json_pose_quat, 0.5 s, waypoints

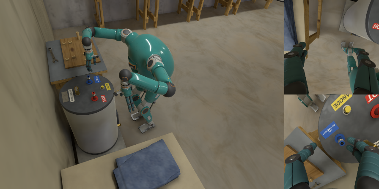R 468 -121 950, -3 5 -100, 69 72 2, 79, tips 0 -49 145, 12 48 146, -12 48 147. L 423 428 1027, -1 -1 -100, 1 -100 1, 126, tips 0 75 145, 12 -74 147, -12 -74 147. Base. Camera 780 1202 2001, -36 -58 -73, -87 50 3
{"right": {"position": [0.468, -0.121, 0.950], "rotation": [0.022, -0.371, -0.928, -0.019], "gripper": 0.079, "thumb": [0.000, -0.049, 0.145], "index": [0.012, 0.048, 0.146], "middle": [-0.012, 0.048, 0.147]}, "left": {"position": [0.423, 0.428, 1.027], "rotation": [0.005, 1.000, 0.003, -0.003], "gripper": 0.126, "thumb": [0.000, 0.075, 0.145], "index": [0.012, -0.074, 0.147], "middle": [-0.012, -0.074, 0.147]}, "base": [0.000, 0.000, 0.000]}

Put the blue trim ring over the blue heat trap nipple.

{"right": {"position": [0.400, -0.135, 0.976], "rotation": [0.025, -0.371, -0.928, -0.018], "gripper": 0.080}, "left": {"position": [0.422, 0.429, 1.027], "rotation": [-0.001, 1.000, 0.000, 0.000]}}
